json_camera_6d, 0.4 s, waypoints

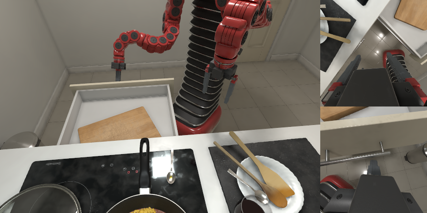R -266 -136 1165, -8 98 19, -98 -11 15, 0. L 210 -44 701, 2 70 71, -76 -45 46, 80. Camera 756, -2 -71 -71
{"right": {"position": [-0.266, -0.136, 1.165], "rotation": [-0.163, 0.170, -0.972, -0.983, -0.111, 0.145], "gripper": 0.000}, "left": {"position": [0.210, -0.044, 0.701], "rotation": [-0.645, 0.551, -0.529, -0.764, -0.449, 0.463], "gripper": 0.080}}

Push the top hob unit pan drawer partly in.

{"right": {"position": [-0.266, -0.101, 1.130], "rotation": [-0.191, 0.203, -0.960, -0.976, -0.146, 0.163], "gripper": 0.000}, "left": {"position": [0.207, -0.044, 0.701], "rotation": [-0.647, 0.550, -0.529, -0.763, -0.450, 0.465], "gripper": 0.080}}
